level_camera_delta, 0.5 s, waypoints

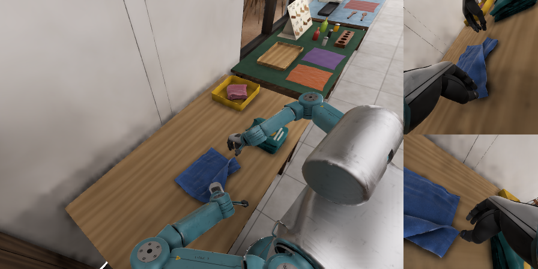R 105 844 625, -4 100 -6, -48 3 88, 29, tips 15 25 124, 21 69 126, 4 69 126. L 11 868 387, 2 100 3, 28 2 -96, 4, tips 15 -38 124, 21 -56 126, 4 -57 126. Base. Camera 1719, -5 75 66, 100 7 0

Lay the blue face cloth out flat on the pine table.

R492554489503493499501t500500500i500500500m500500500 L501533501497500502500t500500500m500500500 B500500500
